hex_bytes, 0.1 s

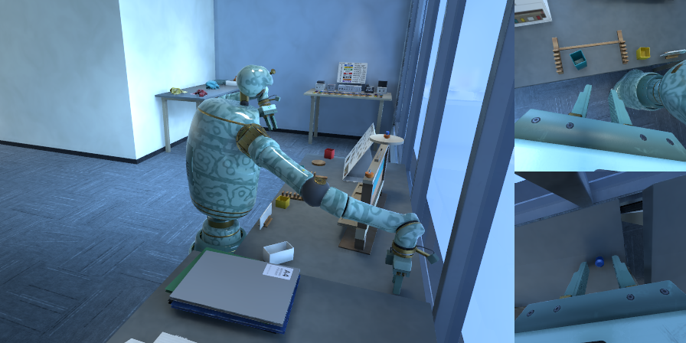R 456 720 915, -1 100 0, -33 0 -94, 43. L 92 435 1856, 34 89 -31, -66 -1 -75, 32. Base. Camera 744, 1 35 94, 100 -2 0

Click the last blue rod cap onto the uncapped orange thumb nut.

7FF7FF81E8008008009B7800800800800800800B58800800800
